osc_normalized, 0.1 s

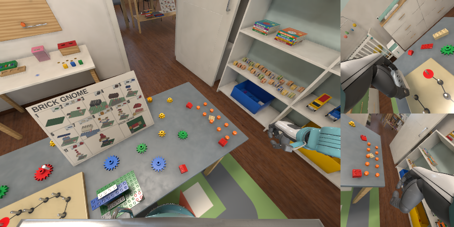R 387 -400 145, 0 0 -100, 99 -15 1, 2, tips 18 34 106, 18 60 108, 6 43 74. L 73 537 150, 0 0 -100, 54 -84 0, 40, tips 15 -9 125, 15 -81 125, 6 -45 63. Base. Head 0 52. Camera 136 3 633, 62 0 -78, 0 -100 0

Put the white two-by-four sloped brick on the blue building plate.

[0.000, 0.000, 0.000, 0.000, 0.000, 0.000, 0.96, 0.000, 0.000, 0.000, 0.000, 0.000, 0.000, 0.000, 0.000, 0.000, 0.000, 0.000, 0.000, 0.000, 0.000, 0.000, 0.49, 0.000, 0.000, 0.000, 0.000, 0.000, 0.000, 0.000, 0.000, 0.000, 0.035, -0.100, 0.002, 0.000, 0.000]
